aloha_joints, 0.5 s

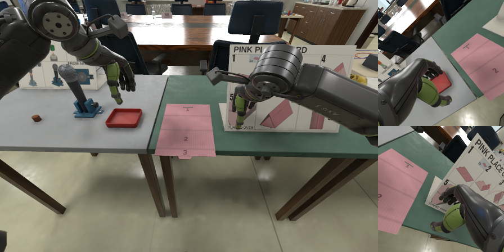R joints 92 31 -71 110 -121 98 -109, 500 -78 892, 5 0 -100, 100 1 5, 63, tips 15 8 124, 21 85 126, 4 86 125, -12 86 122, -27 85 110. L joints 98 58 -63 108 80 -96 50, 475 257 959, -5 -7 -100, -100 -2 5, 63, tips 15 -8 124, 21 -85 126, 4 -86 125, -12 -86 122, -27 -85 110. Torso joints 212. Base. Camera 105 13 1188, 74 11 -67, 15 -99 0
[1.719, 1.007, -1.108, 1.879, 1.400, -1.682, 0.868, 0.65, 0.015, -0.008, 0.124, 0.021, -0.085, 0.126, 0.004, -0.086, 0.125, -0.012, -0.086, 0.122, -0.027, -0.085, 0.110, 1.609, 0.537, -1.235, 1.919, -2.105, 1.711, -1.906, 0.65, 0.015, 0.008, 0.124, 0.021, 0.085, 0.126, 0.004, 0.086, 0.125, -0.012, 0.086, 0.122, -0.027, 0.085, 0.110, 0.212, 0.000, 0.000, 0.000]

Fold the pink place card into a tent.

[1.667, 0.815, -1.126, 1.543, 1.367, -1.598, 0.821, 0.44, 0.015, -0.023, 0.123, 0.021, -0.074, 0.125, 0.004, -0.077, 0.124, -0.012, -0.078, 0.122, -0.028, -0.081, 0.109, 1.610, 0.419, -1.287, 1.983, -2.207, 1.729, -1.772, 0.46, 0.015, 0.018, 0.124, 0.021, 0.077, 0.125, 0.004, 0.077, 0.125, -0.012, 0.077, 0.122, -0.028, 0.078, 0.109, 0.212, 0.000, 0.000, 0.000]
